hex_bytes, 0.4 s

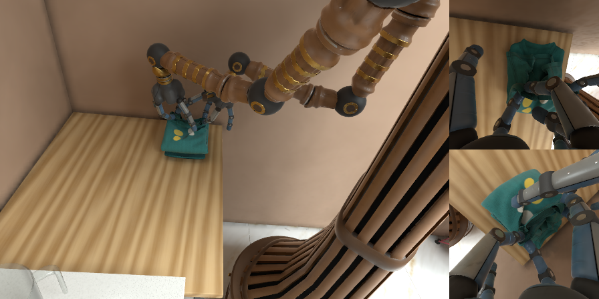R -3 681 1017, -37 93 4, -13 -9 99, 4, tips 0 -12 176, 116 0 177, 0 12 175, -116 0 177. L -131 681 1021, 17 97 18, 62 -24 74, 1, tips 0 14 174, 116 0 177, 0 -7 172, -115 0 177. Camera 827, 7 63 77, 99 -12 0

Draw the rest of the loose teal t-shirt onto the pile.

7B98D985183A807771FF180080080080080080080080080080080080086C85B8618207B980DFFF800800800800800800800800800800800800
